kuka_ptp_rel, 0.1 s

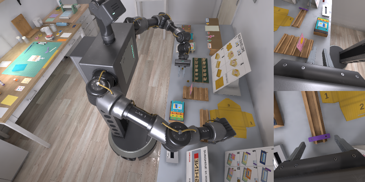R joints 75 21 -92 54 -67 7 -149, 627 -194 57, -1 28 -96, 100 2 0, 98. L joints 52 61 -71 111 -47 15 -137, 432 223 135, 1 -76 -64, -100 -2 0, 22. Torso joints 808. Base. Camera 397 -610 1018, -24 57 -79, 96 24 -12

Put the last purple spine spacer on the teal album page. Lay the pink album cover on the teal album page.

R: PTP_REL {A1 -0.32, A2 -0.57, A3 -0.24, A4 -0.85, A5 0.40, A6 0.10, A7 -0.25}
L: PTP_REL {A1 0.54, A2 -0.98, A3 -0.08, A4 -1.59, A5 -0.50, A6 0.45, A7 -0.37}
